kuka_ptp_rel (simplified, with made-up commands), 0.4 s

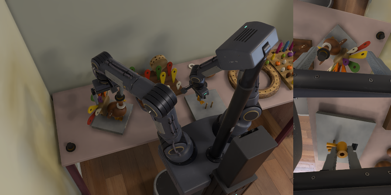R joints -67 32 -37 129 -15 43 128, 294 -108 131, 2 -24 -97, 99 10 -1, 23. L joints 80 -7 59 95 -13 82 -20, 344 382 340, 0 0 -100, 0 100 0, 110. Torso joints 526. Base. Camera -413 538 1318, 55 -25 -79, -42 -91 0

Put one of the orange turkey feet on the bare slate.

R: PTP_REL {A1 -2.39, A2 -3.66, A3 -6.42, A4 4.73, A5 -0.60, A6 0.82, A7 8.07}
R: GRIP(0.5)
